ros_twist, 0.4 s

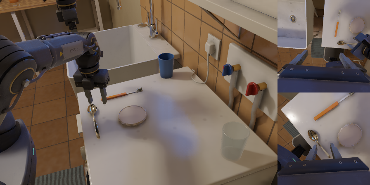R 449 94 83, 0 0 -100, 89 -46 0, 45. L 429 284 253, 0 0 -100, 0 -100 0, 110. Camera 446 -595 587, 18 79 -59, 95 -29 -9

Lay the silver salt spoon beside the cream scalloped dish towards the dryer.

right_twist: {linear: {x: -0.056, y: -0.065, z: -0.031}, angular: {x: -0.01, y: 0.02, z: 0.73}}
right_gripper: {position: 0.045}
left_twist: {linear: {x: 0.000, y: 0.000, z: 0.000}, angular: {x: 0.00, y: 0.00, z: 0.00}}
left_gripper: {position: 0.110}
